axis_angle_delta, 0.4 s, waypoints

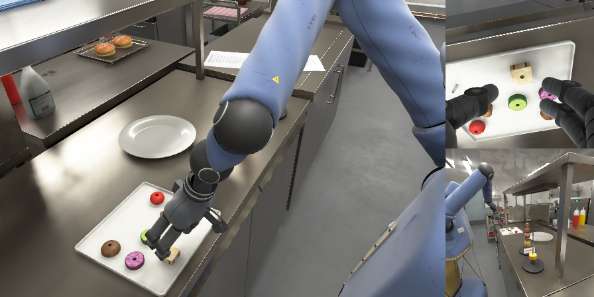R 478 287 953, 33 14 -93, -12 99 10, 54, tips 0 -39 177, 15 38 178, -15 38 178. Base. Camera 55 542 1552, 59 -55 -59, -68 -74 1

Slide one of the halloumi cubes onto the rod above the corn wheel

position: 0.5 0.4 -1.5; rotation: 0.94 -0.10 0.34 0.6; gripper: 5.5; thumb: 0.0 -0.1 0.0; index: 0.0 0.0 0.0; middle: 0.0 0.0 0.0
base: 0.0 0.0 0.0
